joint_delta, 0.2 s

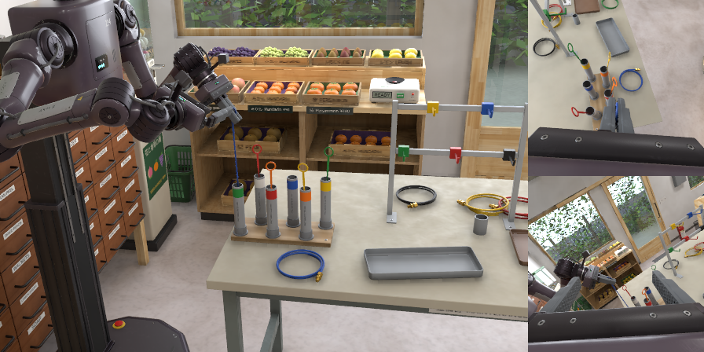R joints 14 67 2 94 -60 54 -110, 505 -281 1330, 27 96 -7, 87 -28 -42, 110. L joints 14 3 -29 122 -35 -95 -131, 494 4 1183, 63 -14 -76, -27 -96 -4, 2. Torso joints 920. Base. Camera 908 -1516 1723, -20 89 -42, 98 20 -4

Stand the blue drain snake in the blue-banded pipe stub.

R503499497500501498500500 L523418565493510447428499
